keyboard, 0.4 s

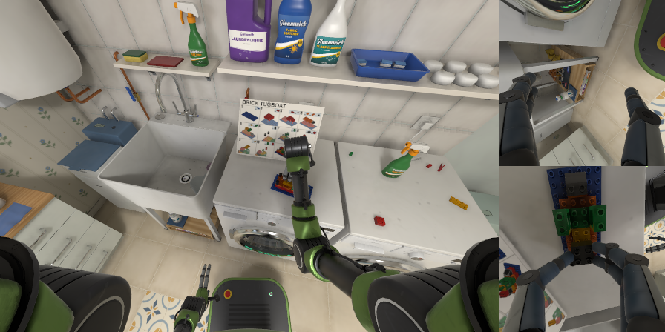R 183 649 466, -2 100 -5, -41 -6 -91, 25, tips 0 -20 144, 12 22 146, -12 22 146. L -220 1083 95, 0 69 72, 0 72 -69, 126, tips 0 75 145, 12 -74 147, -12 -74 147. Base. Head 0 52. Camera 1595, 0 78 62, 100 0 0

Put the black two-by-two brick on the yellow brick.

R> d1 x15 thumb 0 -1 1
